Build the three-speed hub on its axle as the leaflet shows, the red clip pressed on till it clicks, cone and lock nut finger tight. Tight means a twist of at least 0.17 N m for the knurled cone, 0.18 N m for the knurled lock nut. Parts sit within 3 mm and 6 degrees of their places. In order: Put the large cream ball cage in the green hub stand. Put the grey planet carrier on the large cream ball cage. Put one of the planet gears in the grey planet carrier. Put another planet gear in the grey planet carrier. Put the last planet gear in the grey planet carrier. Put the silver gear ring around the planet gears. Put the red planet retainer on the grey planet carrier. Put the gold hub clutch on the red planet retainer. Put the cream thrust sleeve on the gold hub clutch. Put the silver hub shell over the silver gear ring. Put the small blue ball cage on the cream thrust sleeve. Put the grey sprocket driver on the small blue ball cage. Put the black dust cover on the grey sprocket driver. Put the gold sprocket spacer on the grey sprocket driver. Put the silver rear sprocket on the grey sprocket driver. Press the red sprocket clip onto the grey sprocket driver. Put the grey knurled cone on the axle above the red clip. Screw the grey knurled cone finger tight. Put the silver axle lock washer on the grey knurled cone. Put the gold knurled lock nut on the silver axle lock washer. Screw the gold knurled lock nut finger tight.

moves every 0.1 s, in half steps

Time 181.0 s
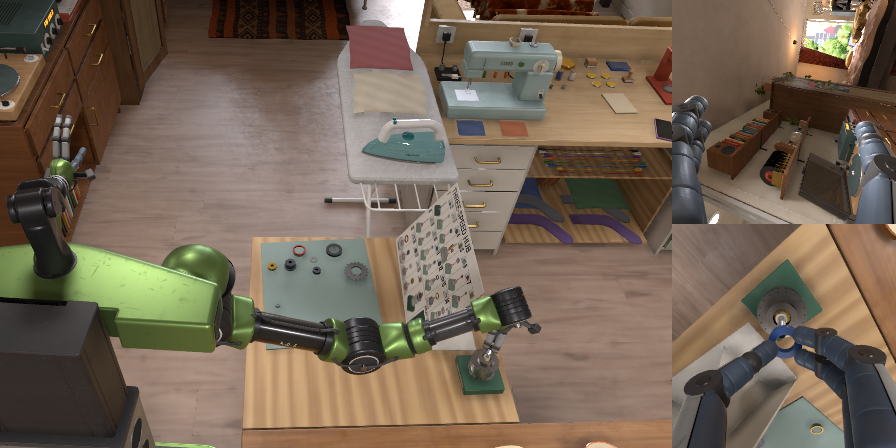C546 R621820465499600500452500412013t500486645i512516646m488516646e532791438 L342758571503468595501595532126t500575645i512426647m488426647e339834468

hold
hold
hold
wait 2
R498500497
R498504497
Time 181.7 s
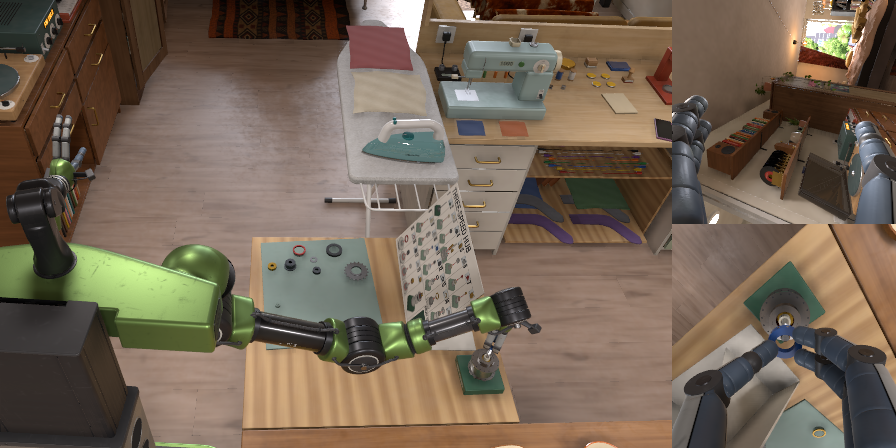C546 R622820465500600500452500413013t500486645i512516646m488516646e531791438 L342758571503468595501595532126t500575645i512426647m488426647e339834468

R498506497
R499508498
R497510500
R497516500
R497524500
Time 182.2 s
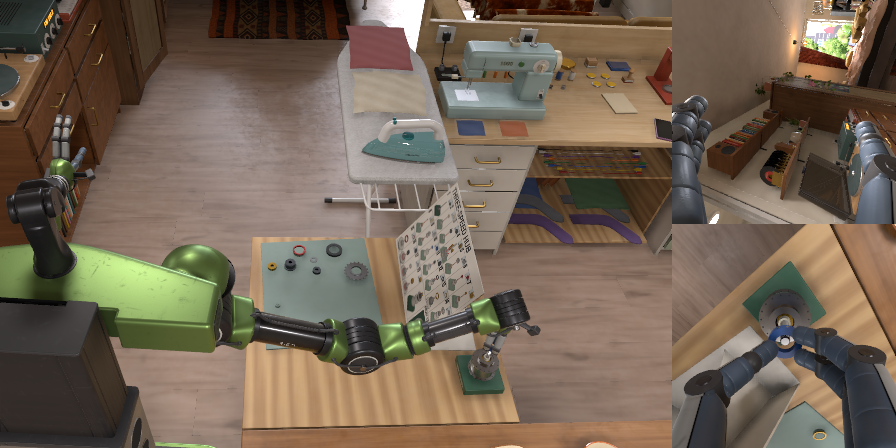C546 R622822465500600500452500413013t500486645i512516646m488516646e531791438 L342758571503468595501595532126t500575645i512426647m488426647e339834468

R499536498
R499546498
R498550497
R498548497
R498540497
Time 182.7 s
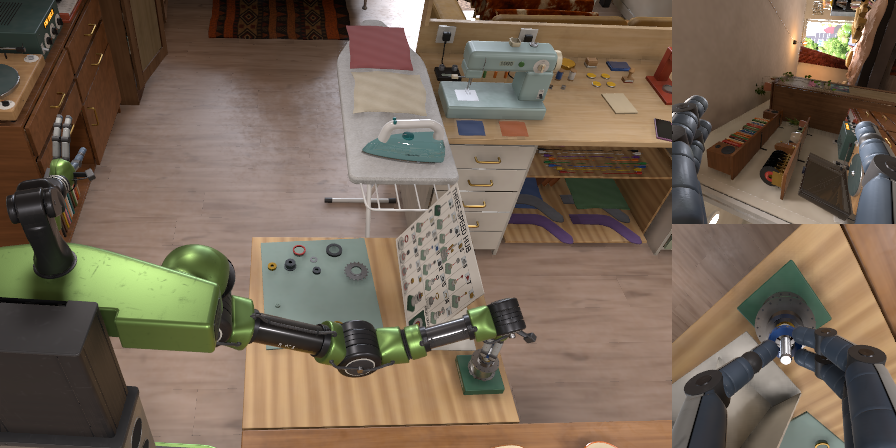C546 R622831465500600500452500413013t500486645i512516646m488516646e530794438 L342758571503468595501595532126t500575645i512426647m488426647e339834468

R496530498
R497518500
hold
hold
R499500498
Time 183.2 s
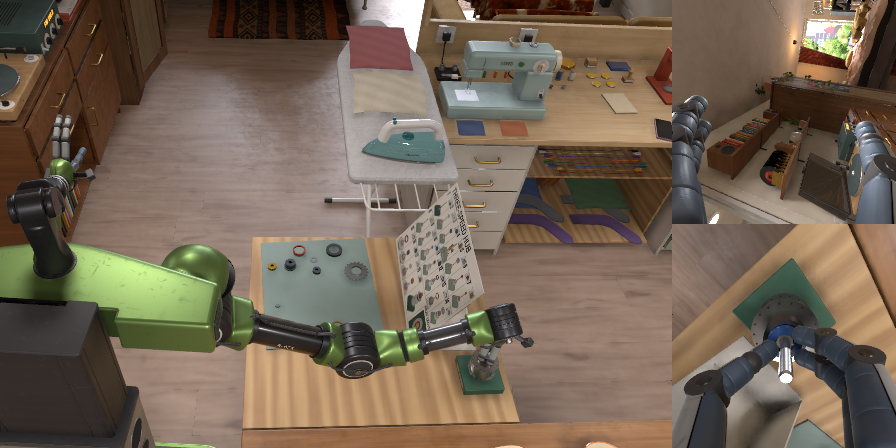C546 R622835465500600500452500413013t500486645i512516646m488516646e529795438 L342758571503468595501595532126t500575645i512426647m488426647e339834468

hold
R498498497
hold
Rt500500499i500500499m500499500
Rt500496500i500502500m500502500
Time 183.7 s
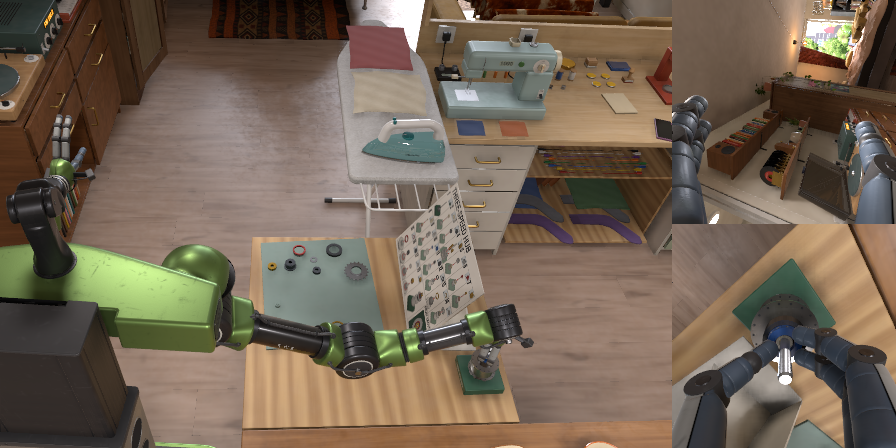C546 R622835465500600500452500413013t500486644i512516646m488516646e529795438 L342758571503468595501595532126t500575645i512426647m488426647e339834468

Rt500493501i500504500m500504500
Ri500504501
Rt500495501
hold
Rt500499500
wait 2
R499478498
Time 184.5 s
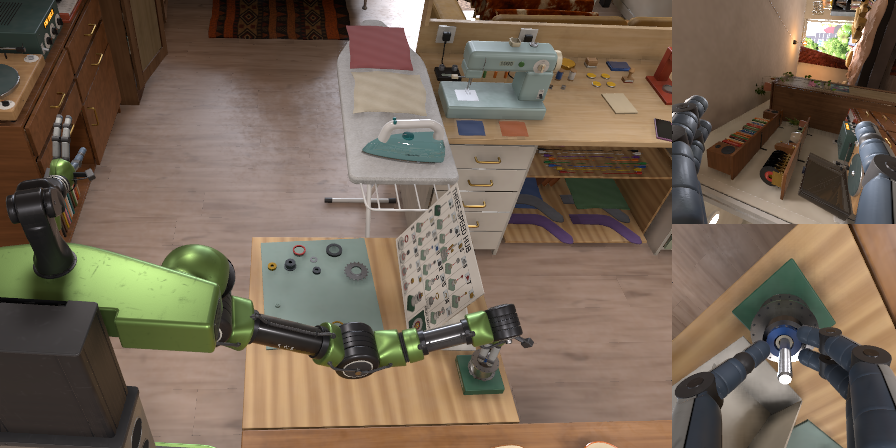C546 R622835465500600500452500413024t500479645i512520647m488520646e529795438 L342758571503468595501595532126t500575645i512426647m488426647e339834468

R499458498
R499430498
R493414498t500496500i500505500m500505500
R474416492500498500500t500494500i500507500m500507500
R448428486500494500500t500494500
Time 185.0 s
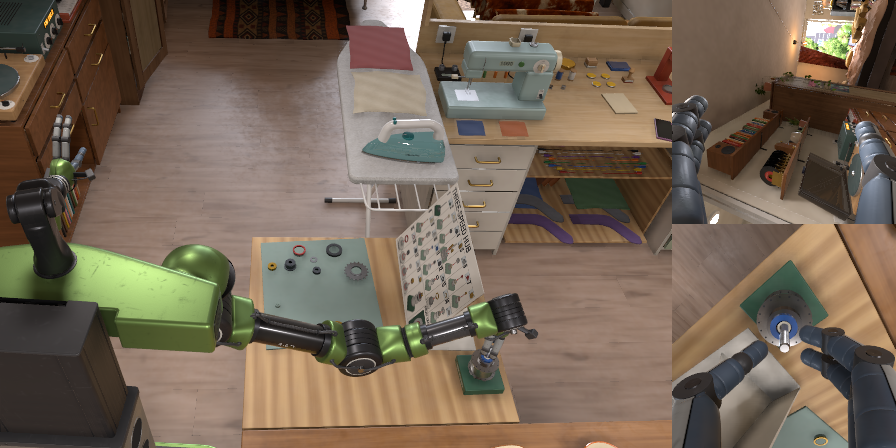C546 R621824465501600500452500412031t500476645i512523647m488523646e530793438 L342758571503468595501595532126t500575645i512426647m488426647e339834468

R410452482500490500500
R380472479500490500500
R355490482501490502500
R345500487500492503500
R340506495500494503500
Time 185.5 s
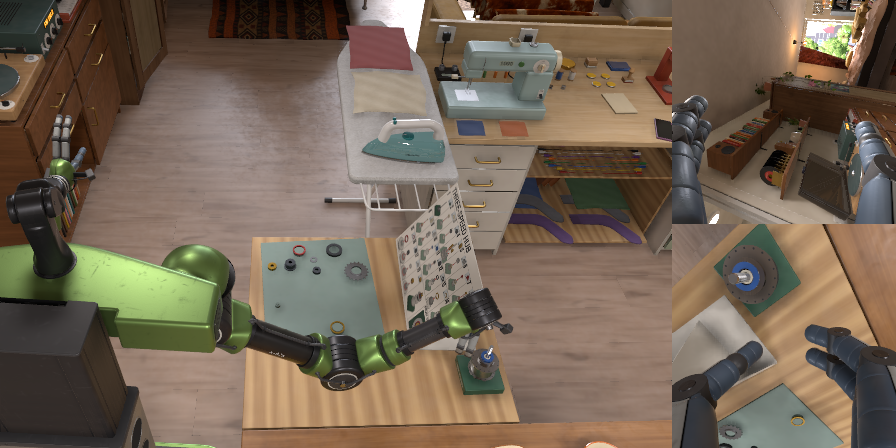C546 R601818462501600501457501410038t500472645i512527647m488527646e520808436 L342758571503468595501595532126t500575645i512426647m488426647e339834468

R341510502
R341512512
R341514520500500503500
R344514530500502503500
R346516536500504503500
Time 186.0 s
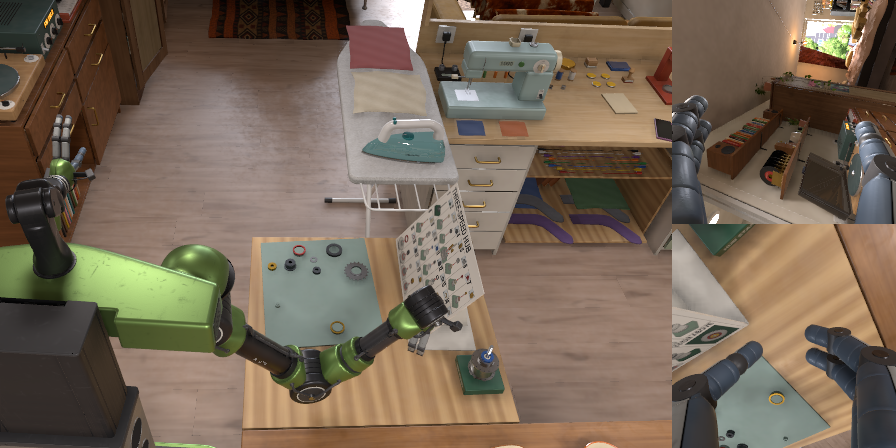C546 R571820464501600500458501409038t500472645i512527647m488527646e502824437 L342758571503468595501595532126t500575645i512426647m488426647e339834468

R349516544
R352518551500504503500
R354520562501498502500
R359520568501490502500
R362520576501476502500
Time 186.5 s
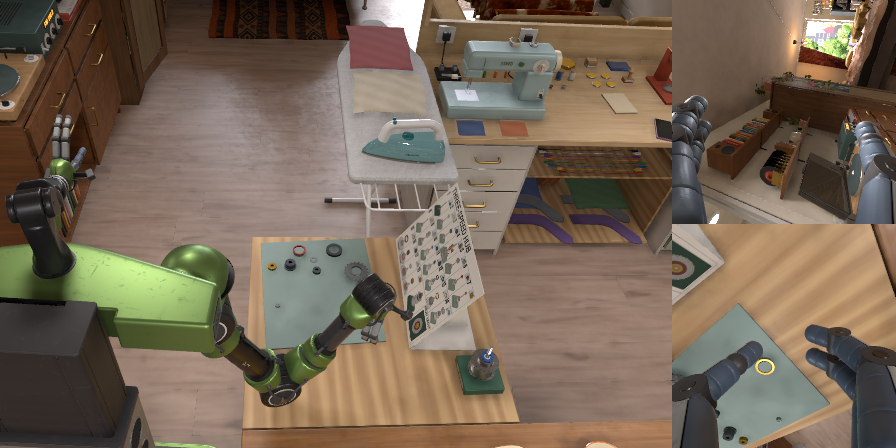C546 R544824474501600500457500410038t500472645i512527647m488527646e483834439 L342758571503468595501595532126t500575645i512426647m488426647e339834468

R369520581501466502500
R374522589500458503500
R379522596500452503500
R385524604501448502500
R391524609501448502500
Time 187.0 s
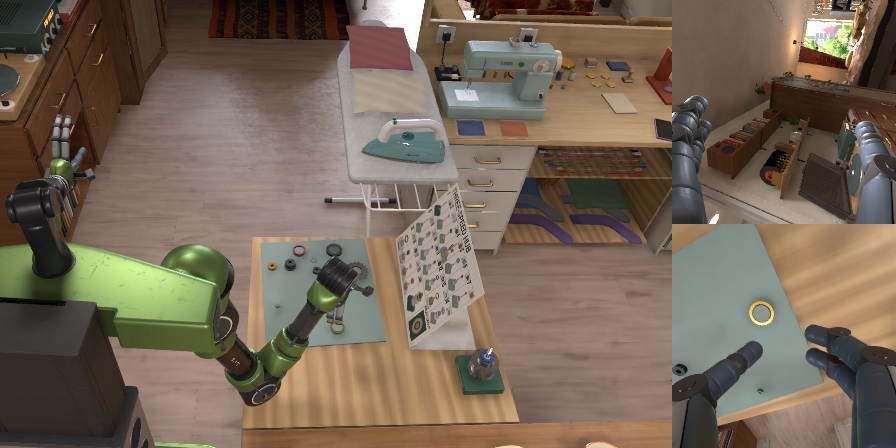C546 R520828491501600499482500402038t500472645i512527647m488527646e471838442 L342758571502468595501595532126t500575645i512426647m488426647e339834468

R398524614501448502500
R404526620501450502500
R412526624501450502500
R418528629501452502500
R426530633503454500500
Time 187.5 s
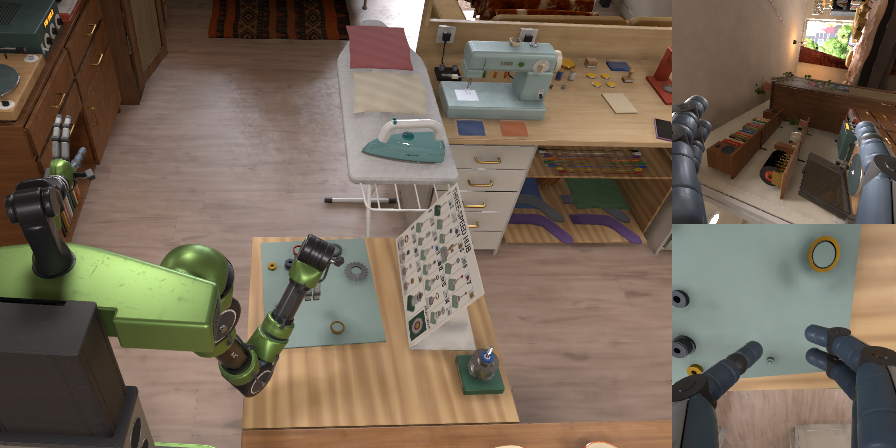C546 R502833514500600499515499401038t500472645i512527647m488527646e466837449 L342758571502468595501595532126t500575645i512426647m488426647e339834468

R432532637503456500500
R441534640503460500500
R448538642503462500500
R457544641501464502500
R465552635501468502500
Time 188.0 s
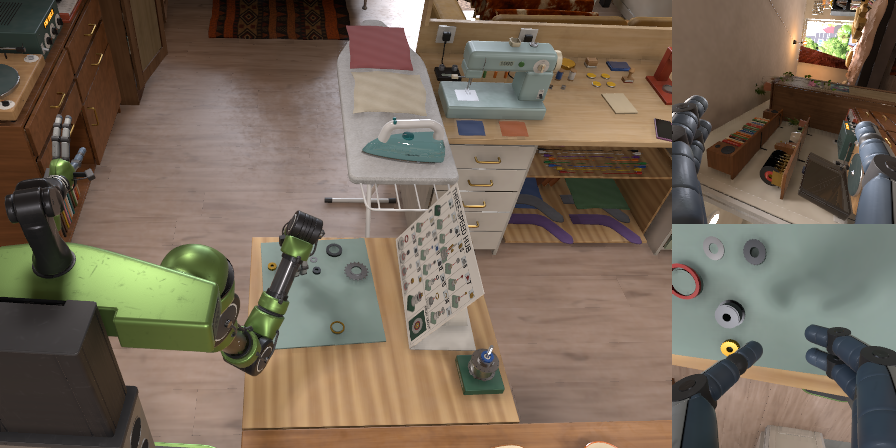C546 R491841540500600499541499409038t500472645i512527647m488527646e466834461 L342758571502468595501595532126t500575645i512426647m488426647e339834468

R477560611503472500500
R486564582503478500500
R494550549
hold
hold
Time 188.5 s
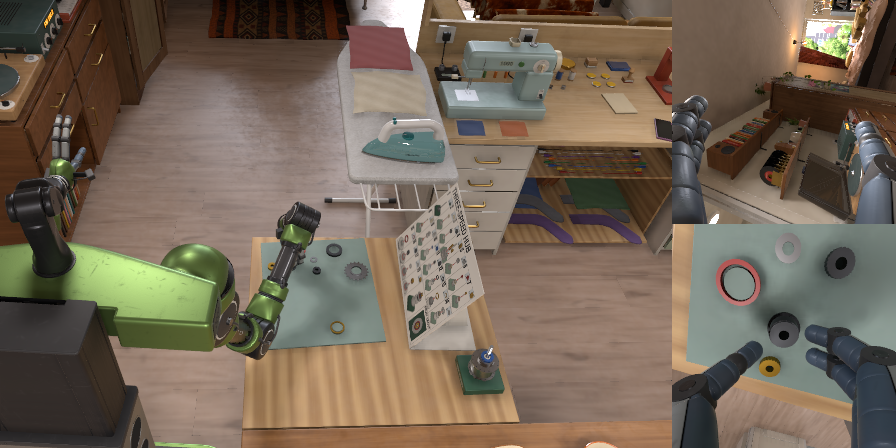C546 R488851556500600499553499415038t500472645i512527647m488527646e466830468 L342758571503468595501595532126t500575645i512426647m488426647e339834468

hold
hold
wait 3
R502498499
hold
hold
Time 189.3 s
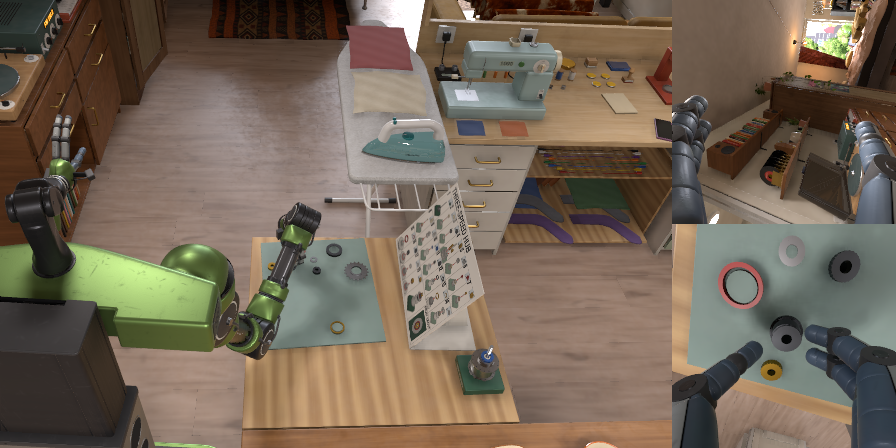C546 R488851556500600500553500415038t500472645i512527647m488527646e466830468 L342758571503468595501595532126t500575645i512426647m488426647e339834468

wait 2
R499502498
R498506497
R498514497
R499522496
R500526497
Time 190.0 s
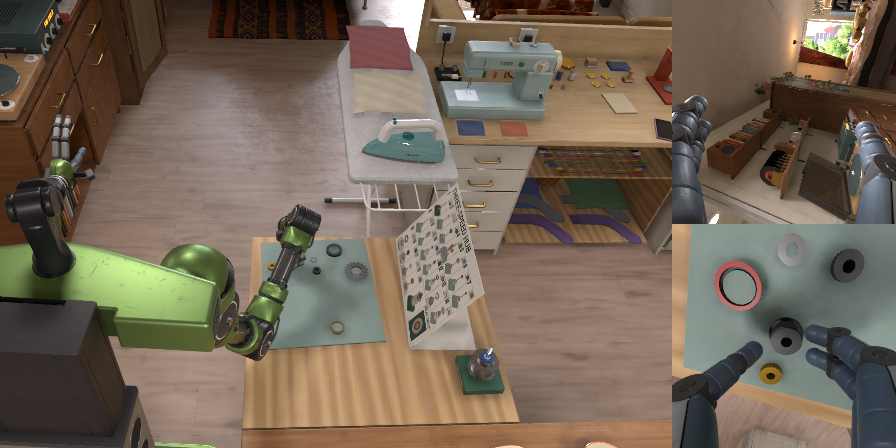C546 R488854556500600500553500415038t500472645i512527647m488527646e466831468 L342758571503468595501595532126t500575645i512426647m488426647e339834468

R500526497
R499522498
R499516498
hold
hold
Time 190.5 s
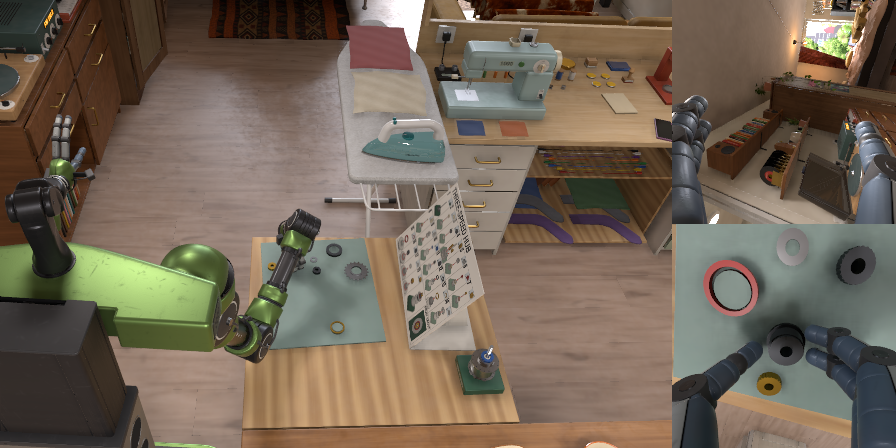C546 R488857556500600500553500415038t500472645i512527647m488527646e465831466 L342758571503468595501595532126t500575645i512426647m488426647e339834468

hold
Rt500504500i500495500m500496500
Rt500505500
Rt500505500i500495500m500496500
Rt500505500i500495500m500496500
Rt500505500i500495500m500496500
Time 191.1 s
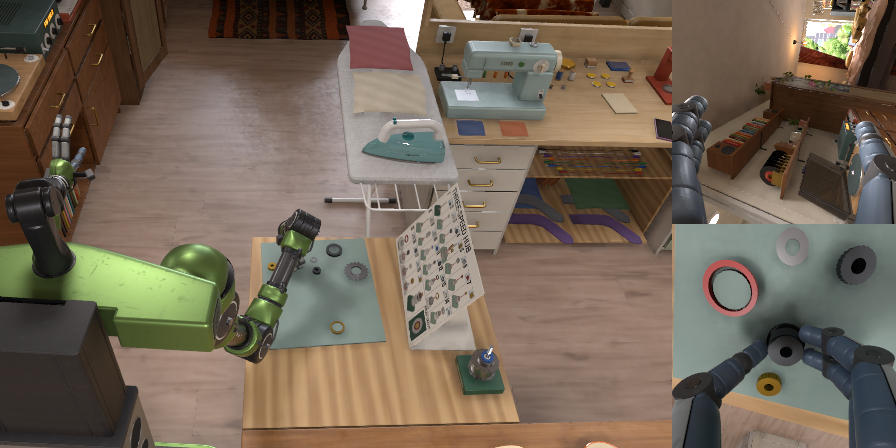C546 R488858556500600500553500415027t500478645i512521647m488523646e465831466 L342758571503468595501595532126t500575645i512426647m488426647e339834468

Rt500505500i500495500m500496500
Rt500501500i500499500m500500501
Rt500503499i500497499m500498500
Rt500507497i500495498m500495498
Rt500509496i500493497m500493497
Rt500508497
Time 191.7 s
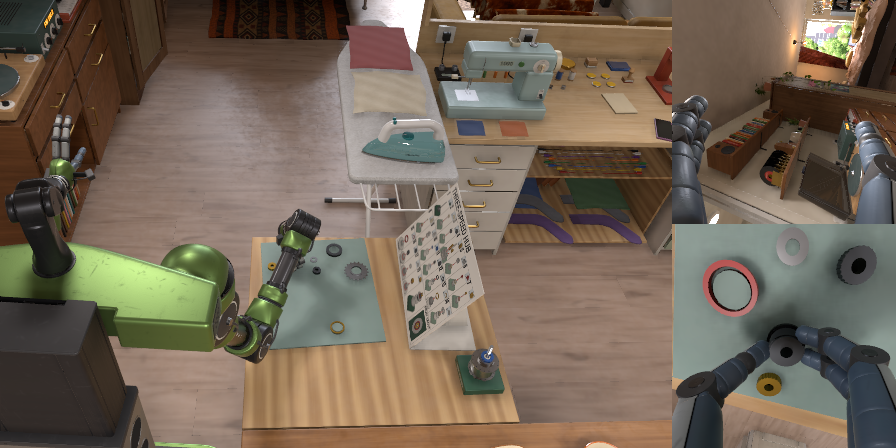C546 R488858556500600500553500415023t500480645i512519646m488521646e465831466 L342758571503468595501595532126t500575645i512426647m488426647e339834468

Rt500508498i500493498m500492498
Rt500508498
hold
hold
R499486498
R499476498
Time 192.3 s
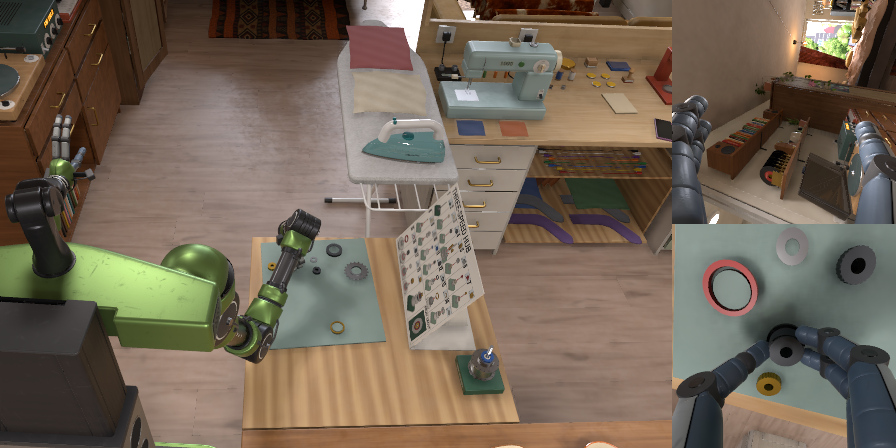C546 R488857556500600500553500415023t500480645i512518647m488521647e465831466 L342758571503468595501595532126t500575645i512426647m488426647e339834468

R502460496500502500500
R506448491500506500500
R516432478500512500500
R527420463500516500500
R548410443500522500500
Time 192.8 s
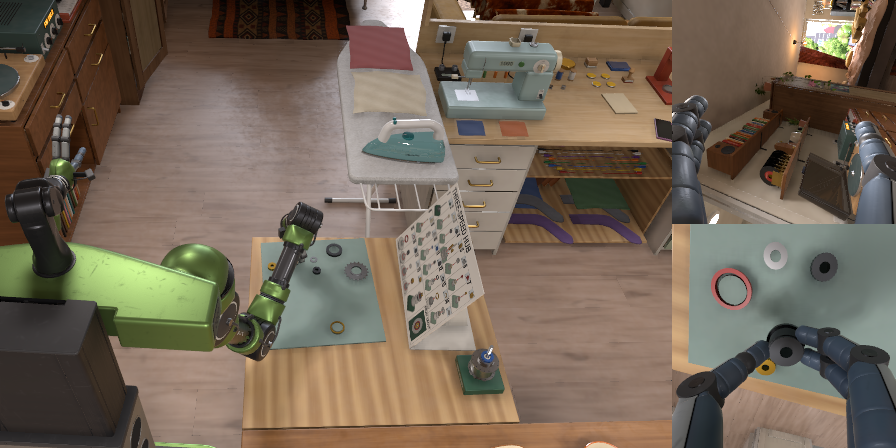C546 R490846553500600500548500412023t500480645i512518647m488521647e467830468 L342758571503468595501595532126t500575645i512426647m488426647e339834468

R565408426500528500500
R578410413500532500500
R588416406500536500500
R594424404500538500500
R598428404499540498500
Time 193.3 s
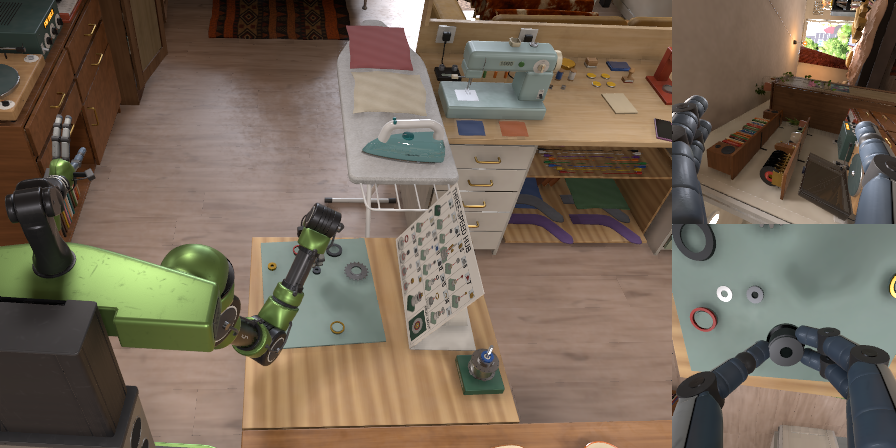C546 R506830537500600501528501404023t500480645i512518647m488521647e473830465 L342758571503468595501595532126t500575645i512426647m488426647e339834468

R601434404497542500500
R605436403497544500500
R608440404498546501500
R610442407500548500500
R612444409500550500500
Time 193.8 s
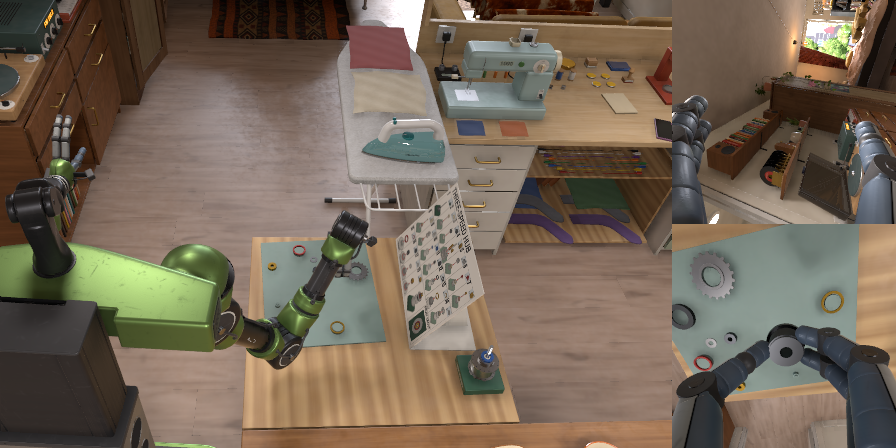C546 R526819520499600501499501400023t500480645i512518647m488521647e484828462 L342758571503468595501595532126t500575645i512426647m488426647e339834468

R612446409499550498500
R614446409499552498500
R616448411499550498500
R618450414499546498500
R619452415499538498500
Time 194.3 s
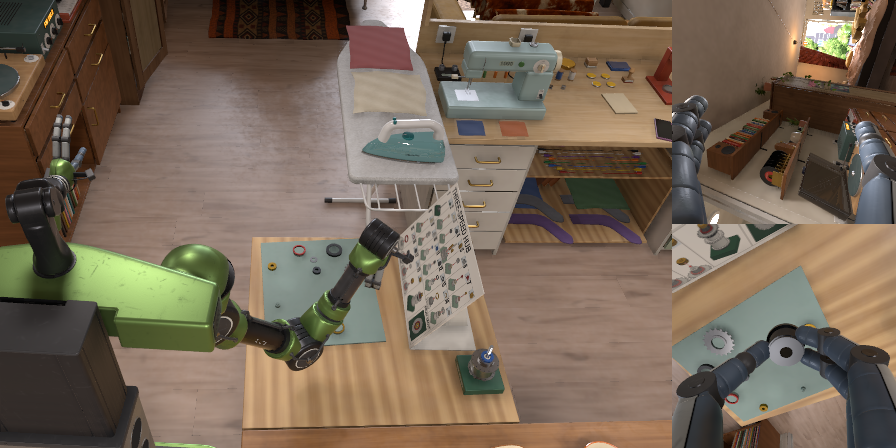C546 R549810503500600500467500406023t500480645i512518647m488521647e497822458 L342758571503468595501595532126t500575645i512426647m488426647e339834468

R622454416499528498500
R622454416499520498500
R623456418
R624458419500504500500
R627460422500498500500
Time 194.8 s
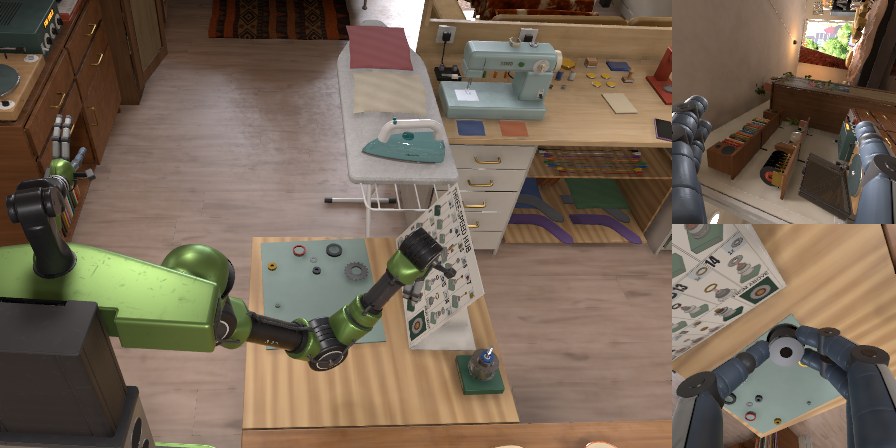C546 R573802488499600500457499410023t500480645i512518647m488521647e512813453 L342758571503468595501595532126t500575645i512426647m488426647e339834468

R628460424
R630462427500496497500
R631466429500496497500
R634470429
R636476432
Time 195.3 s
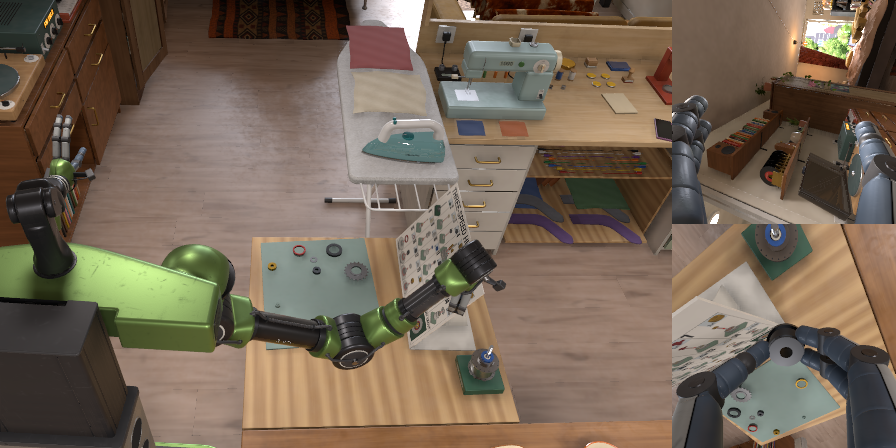C546 R598796475499600500459499409023t500480645i512518647m488521647e526798445 L342758571503468595501595532126t500575645i512426647m488426647e339834468

R636488435
R631504442500504497500
R610534454500508497500
R582560467500512497500
R549572482500512497500
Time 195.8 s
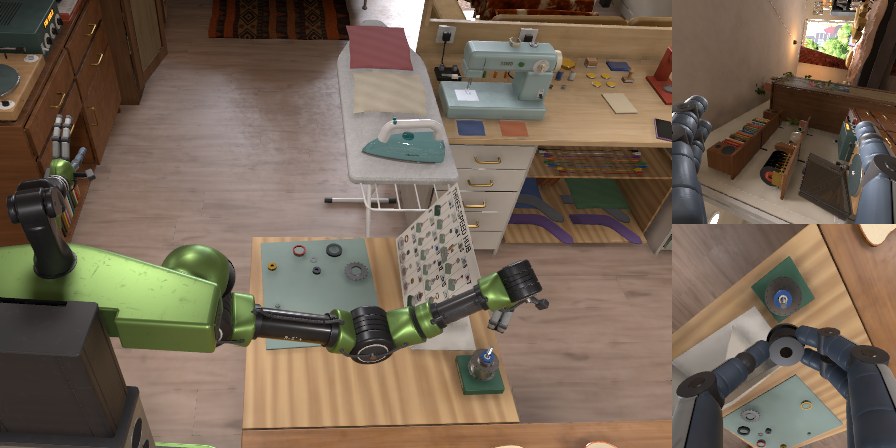C546 R620801466499600500456499410023t500480645i512518647m488521647e536781439 L342758570503468595501595532126t500575645i512426647m488426647e339834468

R525568490500510497500
R508548497
hold
hold
hold
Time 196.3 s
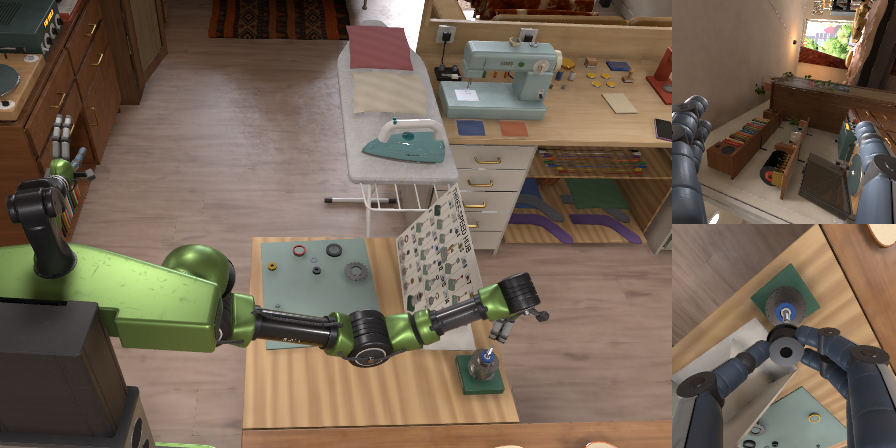C546 R623808466500600500453500412023t500480645i512518647m488521647e535784439 L342758571503468595501595532126t500575645i512426647m488426647e339834468

hold
hold
R498498497
hold
R496498495
hold
hold
R496496498
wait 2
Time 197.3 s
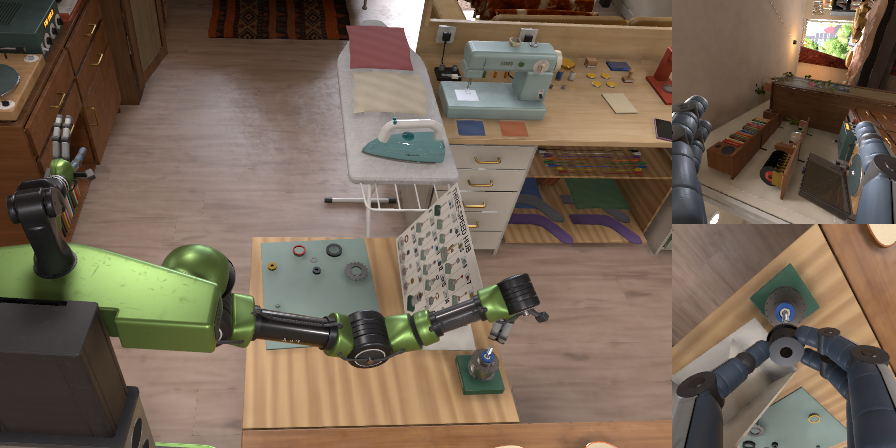C546 R622809465500600500453500412023t500480645i512518647m488521647e534785439 L342758571503468595501595532126t500575645i512426647m488426647e339834468

hold
R496502498
R496508498
R498518497
R498526497
R498534497
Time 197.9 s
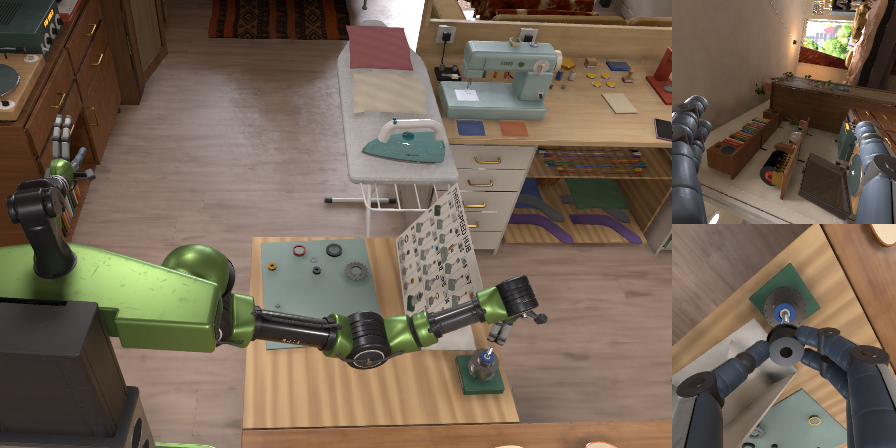C546 R622811465500600500453500412023t500480645i512518647m488521647e534786438 L342758571503468595501595532126t500575645i512426647m488426647e339834468

R498540497
R496540498
R496538498
R497530500
R499522498
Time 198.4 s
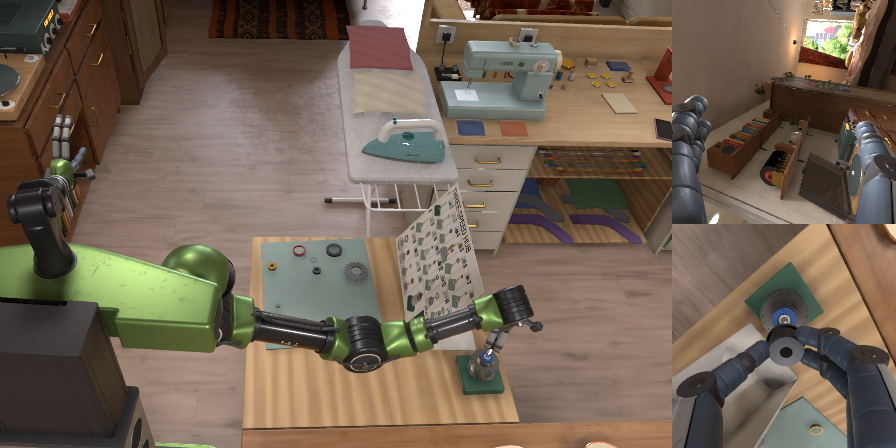C546 R622819465500600500453500412023t500480645i512518647m488521647e532789438 L342758571503468595501595532126t500575645i512426647m488426647e339834468

R499514498
R498510497
R498508497
R496508498
R497514500
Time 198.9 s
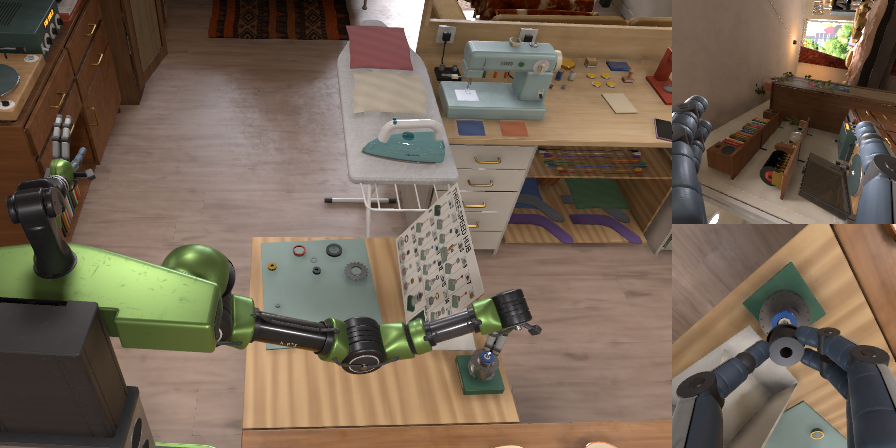C546 R622822465500600500453500412023t500480645i512518647m488521647e532790438 L342758571503468595501595532126t500575645i512426647m488426647e339834468

R497522500
R499532498
R499538498
R499542498
R496540498
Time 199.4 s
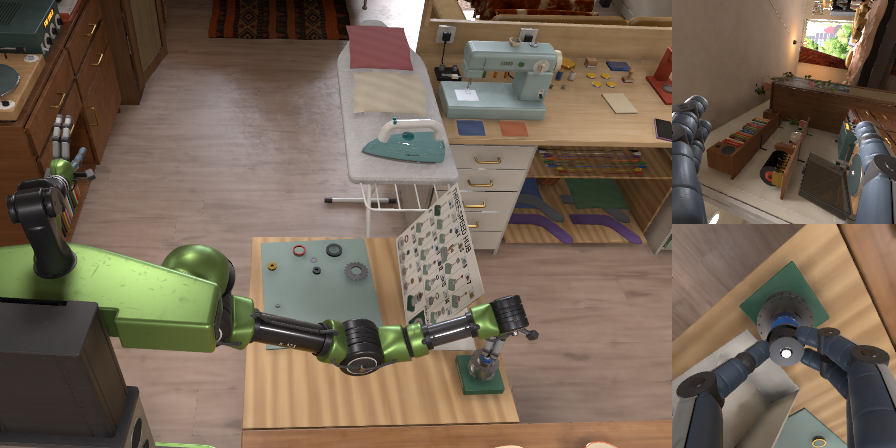C546 R622828465500600500453500412023t500480645i512518647m488521647e531792438 L342758571503468595501595532126t500575645i512426647m488426647e339834468

R496534498
R498524497
R499514498
hold
Rt500508498m500492497
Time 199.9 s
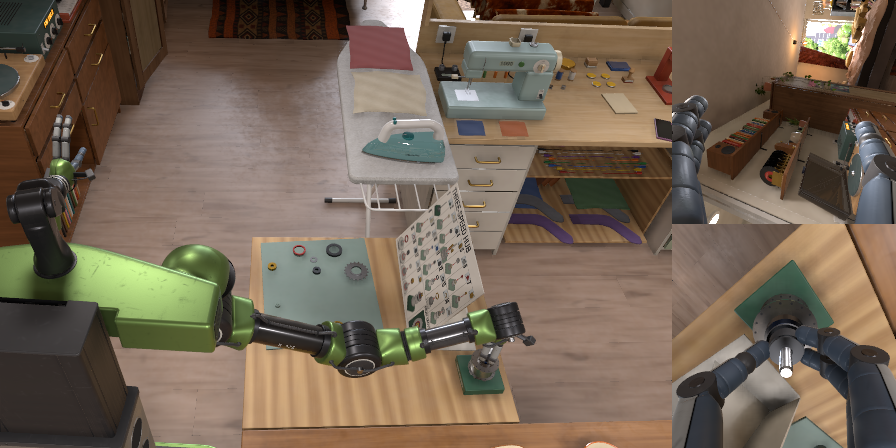C546 R622833465500600500453500412023t500480645i512518647m488521647e530794438 L342758571503468595501595532126t500575645i512426647m488426647e339834468

hold
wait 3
R497496500
hold
hold
Rt500504499i500497499m500496499
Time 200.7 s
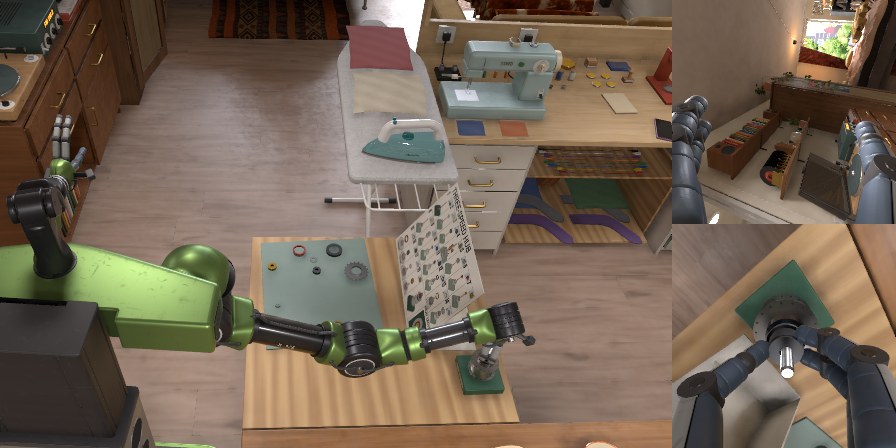C546 R622833465500600500453500412023t500480645i512518647m488521646e530794438 L342758571503468595501595532126t500575645i512426647m488426647e339834468

Rt500500499i500499500m500500501
Rt500498500i500502500m500502500
Rt500497500i500503500m500503500
Rt500497500i500504500m500504499
Rt500495500i500506500m500505500
Rm500502500
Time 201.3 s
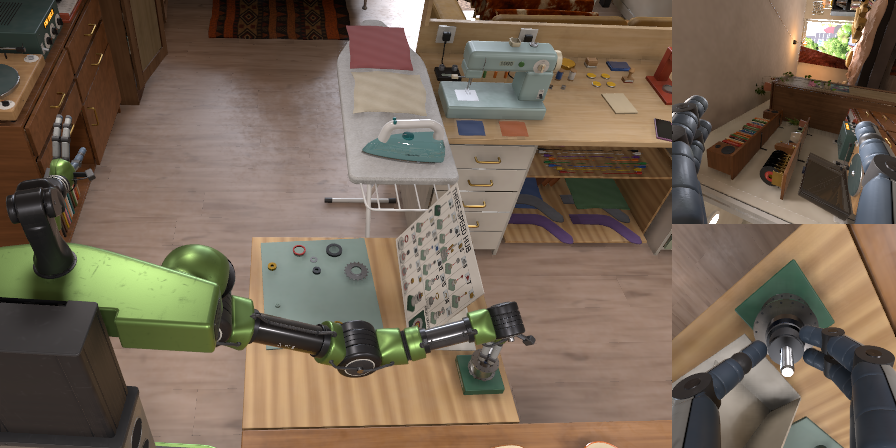C546 R622833465500600500453500412032t500475645i512523647m488525646e530794438 L342758571503468595501595532126t500575645i512426647m488426647e339834468

hold
hold
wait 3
R498482497
R498464497
R499440498
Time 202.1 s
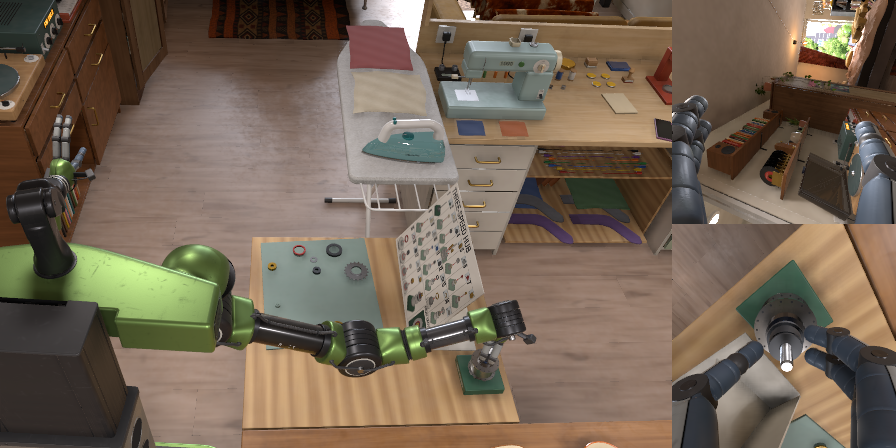C546 R622831465500600500453500412036t500473645i512526647m488526646e530794438 L342758571503468595501595532126t500575645i512426647m488426647e339834468

R497422500t500496500i500504500m500504500
R496406498500496500500t500494500i500506500m500506500
R494392499500492500500
R489374498500488500500
R477362502500486500500
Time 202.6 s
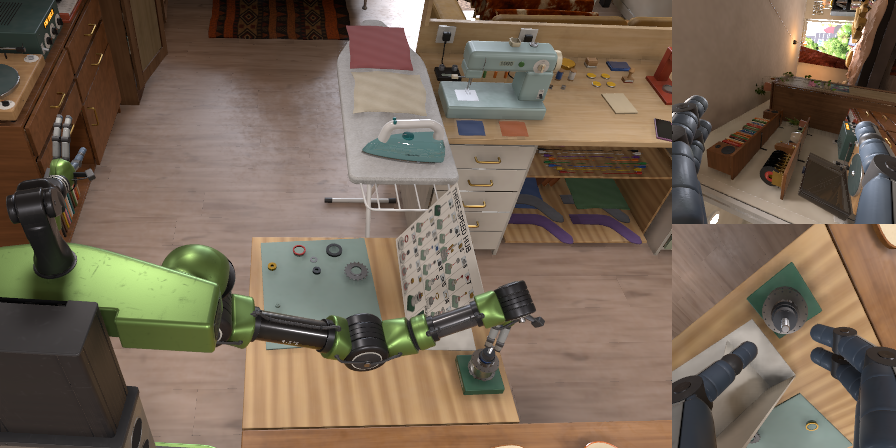C546 R622812465500600500456500410048t500467645i512532647m488531646e533788438 L342758571503468595501595532126t500575645i512426647m488426647e339834468

R451364508500488500500
R425376515
R394406528500502500500
R373434540500508503500
R362466551500516503500
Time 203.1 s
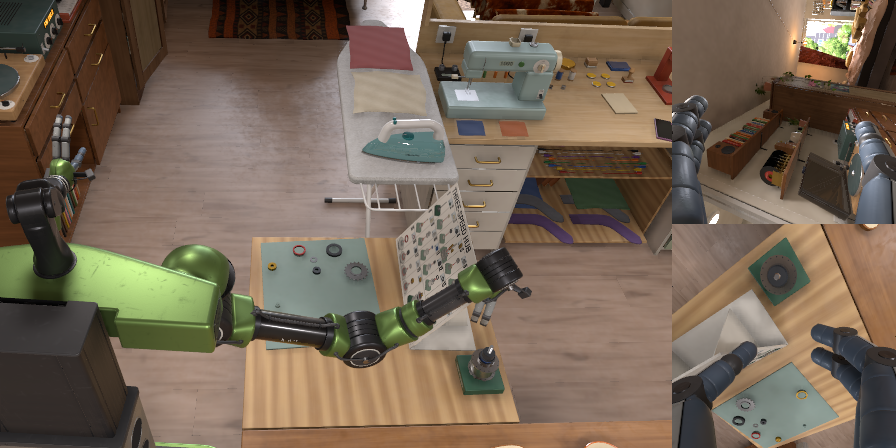C546 R606792470501600500458501409048t500467645i512532647m488532646e532789441 L342758571502468595501595532126t500575645i512426647m488426647e339834468

R357488562500520503500
R358506569500522503500
R359516575501524502500
R363524580501522502500
R368530587501518502500
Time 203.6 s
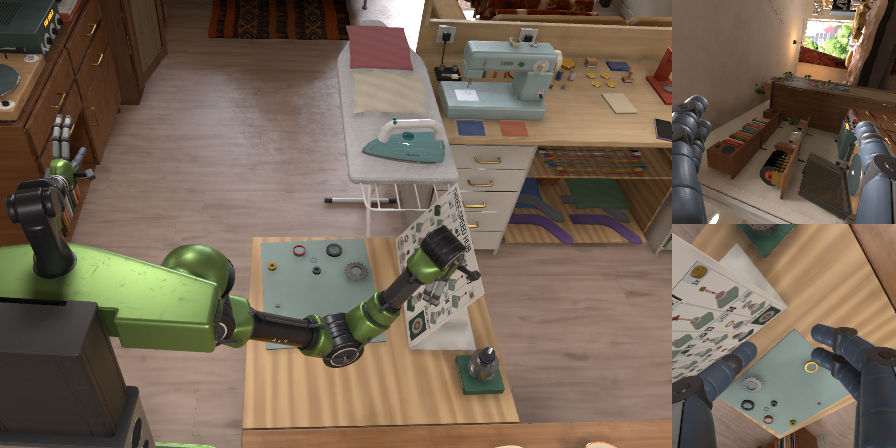C546 R580794484501600500446501416048t500467645i512532647m488532646e520804450 L342758571503468595501595532126t500575645i512426647m488426647e339834468

R374536592500508503500
R379540596500498503500
R390542593498482501500
R399540589500468500500
R408540587500456500500
